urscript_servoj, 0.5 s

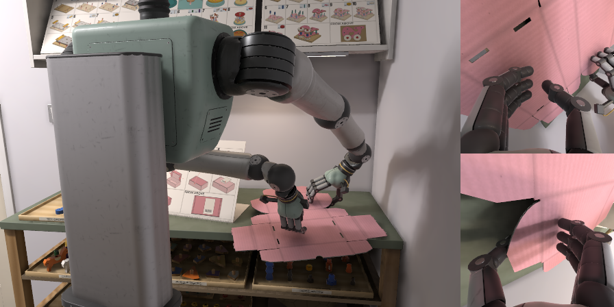R joints 74 18 -134 20 -18 66 18, 705 -247 43, 2 57 -82, -52 71 48, 64, tips 0 -42 145, 23 40 147, 0 40 147, -23 40 147. L joints 41 -9 -87 78 -22 -83 -77, 465 -222 46, 62 -7 -78, 78 -9 62, 13, tips 0 17 145, 23 -15 147, 0 -15 147, -23 -15 146. Torso joints 859. Base. Camera -631 -469 508, 90 39 -21, 40 -92 -2
servoj([1.2905, 0.3064, -2.3456, 0.3429, -0.3149, 1.1446, 0.3195]) # right
rq_move(126) # right
set_thumb([0.000, -0.042, 0.145]) # right
set_index([0.023, 0.040, 0.147]) # right
set_middle([0.000, 0.040, 0.147]) # right
set_ring([-0.023, 0.040, 0.147]) # right
servoj([0.7210, -0.1601, -1.5151, 1.3683, -0.3807, -1.4475, -1.3385]) # left
rq_move(228) # left
set_thumb([0.000, 0.017, 0.145]) # left
set_index([0.023, -0.015, 0.147]) # left
set_middle([0.000, -0.015, 0.147]) # left
set_ring([-0.023, -0.015, 0.146]) # left
set_torso([0.859])
set_base([0.000, 0.000, 0.0000])

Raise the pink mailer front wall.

servoj([1.2853, 0.3011, -2.3495, 0.3295, -0.3072, 1.1524, 0.3263]) # right
rq_move(125) # right
set_index([0.023, 0.040, 0.146]) # right
set_middle([0.000, 0.039, 0.147]) # right
set_ring([-0.023, 0.039, 0.147]) # right
servoj([0.7650, -0.2005, -1.5801, 1.2232, -0.3272, -1.3469, -1.3060]) # left
rq_move(227) # left
set_ring([-0.023, -0.016, 0.146]) # left
set_base([0.000, 0.000, -0.0004])
